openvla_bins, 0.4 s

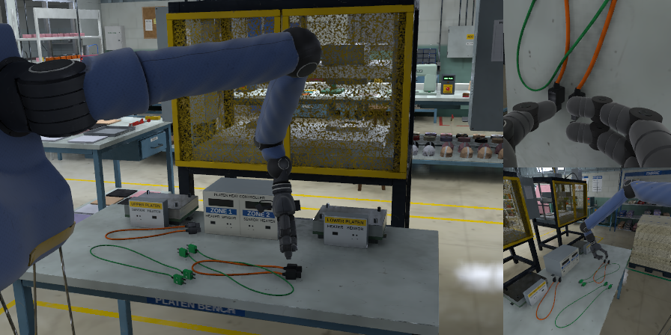R 111 253 1646, 10 97 -20, 12 19 97, 15, tips 0 -50 176, 15 -12 158, -15 -12 158. Base. Camera 700, -3 -97 -24

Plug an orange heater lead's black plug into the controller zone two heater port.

130 154 129 129 130 128 25 128 128 128 128 128 128 128 128 128 128 128 128
